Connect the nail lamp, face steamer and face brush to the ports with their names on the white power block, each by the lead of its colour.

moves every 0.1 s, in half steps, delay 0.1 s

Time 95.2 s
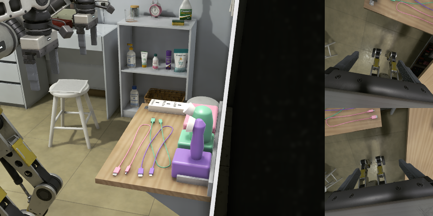C527 R422586458500600500487500401110e377542402 L435588540500600500487500401110e409546607

hold
B504500500
B514500498
B527500496
B540500495
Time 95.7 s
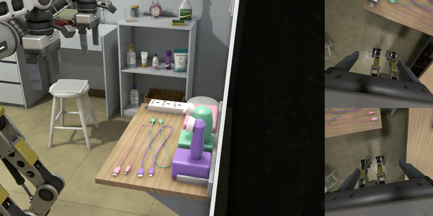C527 R427586457500600500486500401110e382542401 L440588539500600500486500401110e415545606

B551500494
B558499493
B562499492
B562500492
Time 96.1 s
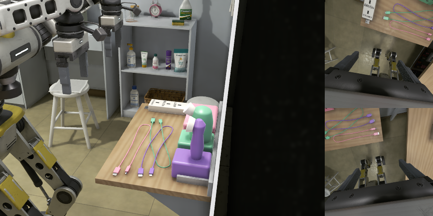C527 R450586451500600500484500401110e404542397 L465588533500600500484500401110e441546600

B559500492
B553500493
B545500495
B533500496
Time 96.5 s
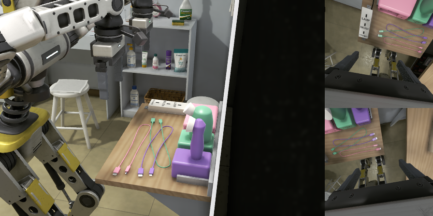C527 R473586446500600500482500402110e425542392 L489588527500600500482500402110e466546595

B520499497
hold
hold
hold
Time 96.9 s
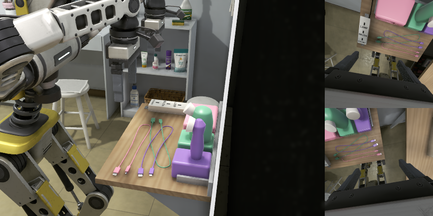C527 R477586444500600500482500402110e429542391 L494588526500600500482500402110e472546593

hold
hold
hold
L500504500500498500460
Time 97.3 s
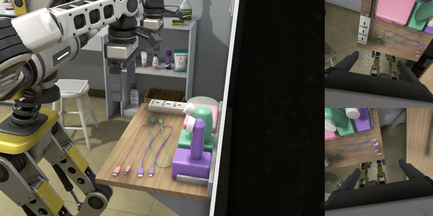C527 R477586444500600500482500402110e429542391 L494588526500600500482500402110e472546593

L500520500502494500460
L500538502506486499460
L500550502512470498460
L500554500519454495460
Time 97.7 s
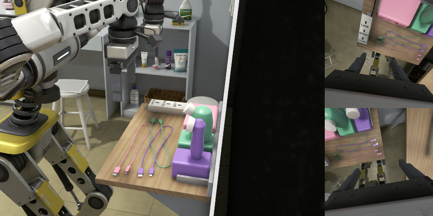C527 R477586444500600500482500402110e429542391 L494595526501600505494505400040e473547592

L500554500521448493481
L500552500522446491500e515486460
L500552502522446487500e513484456
L500552502523446485500
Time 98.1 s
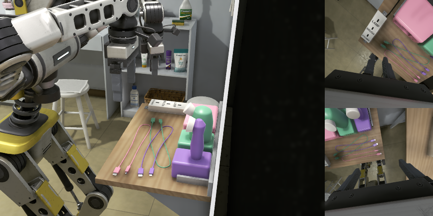C527 R477586444500600500482500402110e429542391 L494607526502598522534520408021e477544584

L500552502521448483500
L500552500519448481500
L500552500520448479500
L500552500522450477500
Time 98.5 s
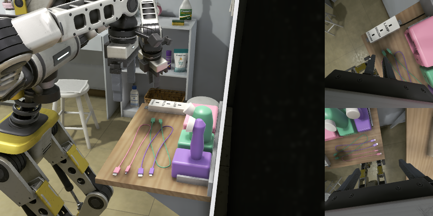C527 R477586444500600500482500402110e429542391 L494618526503592538569525433021e481544573

L500550500520452475500e517504436
L500550500521452471500e515506436
L500552502519452469500e515514434
L500554500519454469500
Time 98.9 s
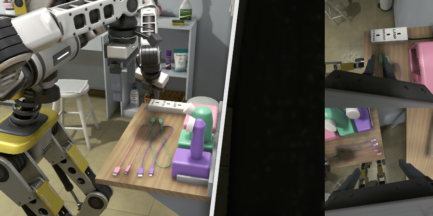C527 R477586444500600500482500402110e429542391 L494630527505584554593516466021e484546559

L500554500517460470500
L500552500514468474500
L500544500509480483500e512536474
L500534500503492492500e515540496
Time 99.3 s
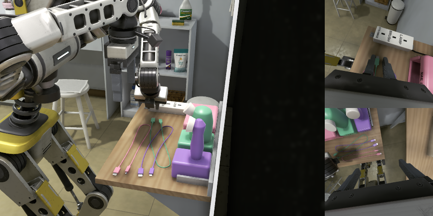C527 R477586444500600500482500402110e429542391 L494641527506577564600501490021e487554548

L500520500e510526504
L500508500e504510503
hold
L500500500
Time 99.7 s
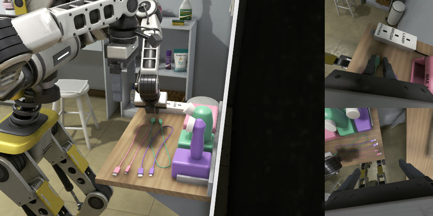C527 R477586444500600500482500402110e429542391 L494644527506577564600500491021e488557548

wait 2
L498514500
L498528500
L500536500
L500532500e508532499
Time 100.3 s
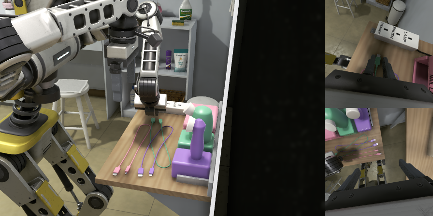C527 R477586444500600500482500402110e429542391 L493648527506577564600500491021e489560547

L498524500500498502500e509532508
L500516500e507524509
L500508500e503512505
L500504500500500498479
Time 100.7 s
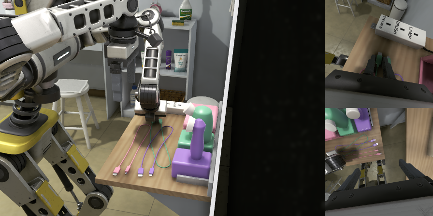C527 R477586444500600500482500402110e429542391 L493652527505577564600501492021e491566548

hold
hold
hold
L500498500
L502482502
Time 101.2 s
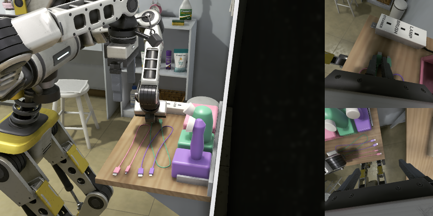C527 R477586444500600500482500402110e429542391 L493652527505577564600500492015e490566548

L502464502496500501500
L501448506479502505500
L500438510462502508500
L500442512452502510500
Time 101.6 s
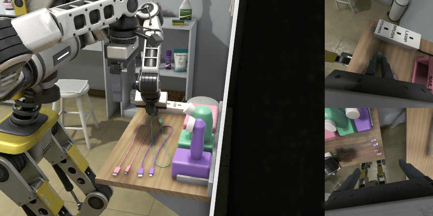C527 R477586444500600500482500402110e429542391 L494642528504585552600502490015e488557561

L502450512447502512500
L504454515445502511500
L503456521445502511500
L503460529446502509500
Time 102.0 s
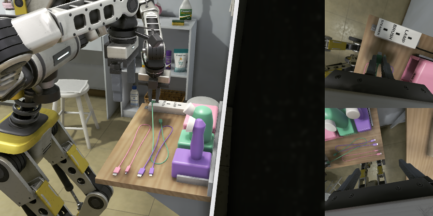C527 R477586444500600500482500402110e429542391 L494631531496599514599506487015e479556591

L506468535446502507500
L507478542446502507500
L507486546446502507500
L506494550444502507500
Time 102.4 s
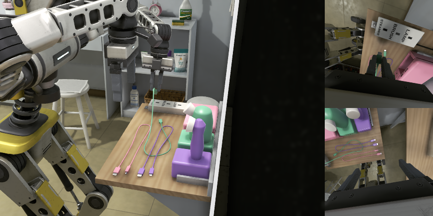C527 R477586444500600500482500402110e429542391 L496626540490596473598506483015e462568615

L506504550444504507500
L507516546446504505500
L507526542449502504500
L507536534455500503500
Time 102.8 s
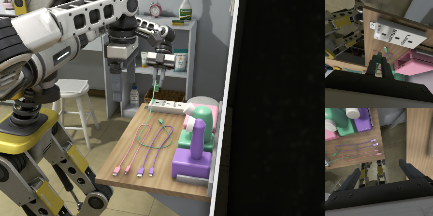C527 R477586444500600500482500402110e429542391 L497629550485577438598503479015e447578625

L504542525465500500500
L501538516482500499500
L501528508
L500516502
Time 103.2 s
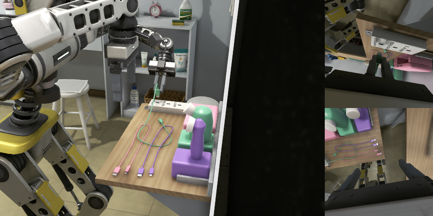C527 R477586444500600500482500402110e429542391 L498636554485565426598500479015e444581626

L500508500
L500504500500502500500
hold
hold
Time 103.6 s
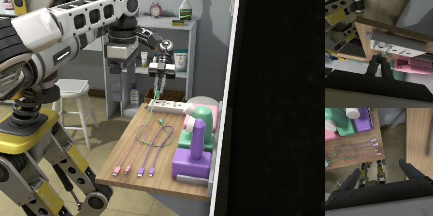C527 R477586444500600500482500402110e429542391 L498638554484565426598500479015e445581625

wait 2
L500506500498500502500
L500512500498502502500
L500516502498502502500
L500514502
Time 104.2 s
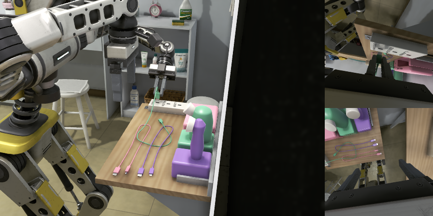C527 R477586444500600500482500402110e429542391 L498640554482564425597500477015e446581625

L498514500
L500514500
L500516500
L500518500
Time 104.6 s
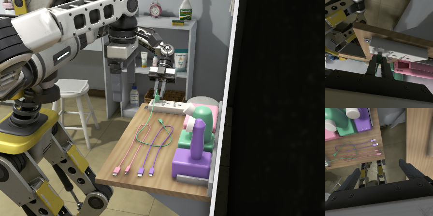C527 R477586444500600500482500402110e429542391 L498642554482564425597500478015e447582625

L500522498e511496498
L498526498
L498526498
L498528498
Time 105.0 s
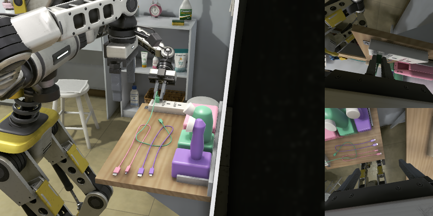C527 R477586444500600500482500402110e429542391 L498644554483562424597500477015e448581624

hold
hold
L500514498
L500504500
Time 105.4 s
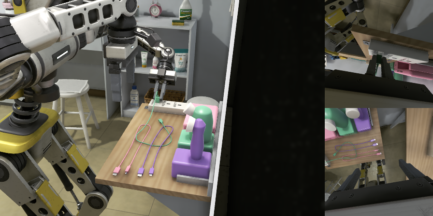C527 R477586444500600500482500402110e429542391 L498644554482562424597500477015e448581624

L500500500
L500498500504500501512
hold
hold
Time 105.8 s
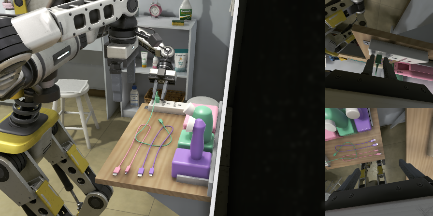C527 R477586444500600500482500402110e429542391 L498644554482564425597501477026e448581624

hold
L502496500
L503484509
L505466519
L506444525510498502500
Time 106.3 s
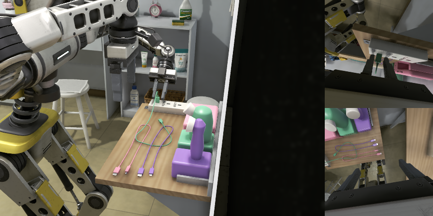C527 R477586444500600500482500402110e429542391 L498641555482564425597501477026e446581625

L504428523522498504497
L503428509537496506500
L501440492547494508500
L503460470554492507500e551464476
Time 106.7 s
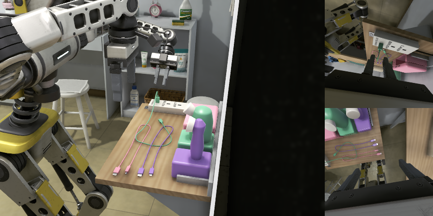C527 R477586444500600500482500402110e429542391 L499627558482578440598508481023e446577625

L506480452554492505500e571452461
L505496442554490503500e582446447
L504508440555490501500e589444429
L503516442553490499500e587446417
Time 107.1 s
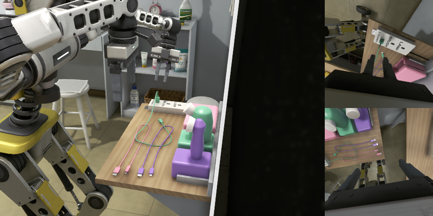C527 R477586444500600500482500402110e429542391 L500623548483595474598516492023e463566613

L505522444553488497500
L504530450553488497500
L504538452552488494500
L503544458552490492500
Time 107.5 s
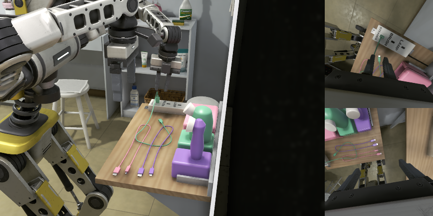C527 R477586444500600500482500402110e429542391 L501628537486598513599513506023e480558589

L502546462550490490500
L501548468542492491500
L503548472532494493500
L501538480517498495500
